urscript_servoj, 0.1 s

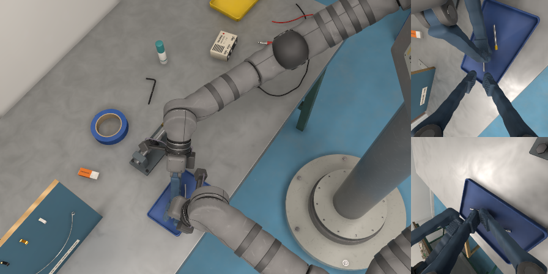R joints 57 -8 -43 39 -138 73 9, 676 162 24, 14 65 -75, -2 -76 -65, 0. L joints 54 38 -58 87 -151 83 -93, 679 212 51, 44 -16 -88, -83 31 -47, 14. Camera 525 472 1093, 5 -42 -90, -100 2 -7
servoj([0.9905, -0.1475, -0.7572, 0.6854, -2.3998, 1.2712, 0.1565]) # right
rq_move(255) # right
servoj([0.9471, 0.6616, -1.0106, 1.5239, -2.6396, 1.4433, -1.6211]) # left
rq_move(226) # left

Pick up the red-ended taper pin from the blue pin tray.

servoj([0.9796, -0.1329, -0.7606, 0.7045, -2.4013, 1.2760, 0.1589]) # right
servoj([0.9471, 0.6608, -1.0107, 1.5226, -2.6394, 1.4431, -1.6216]) # left
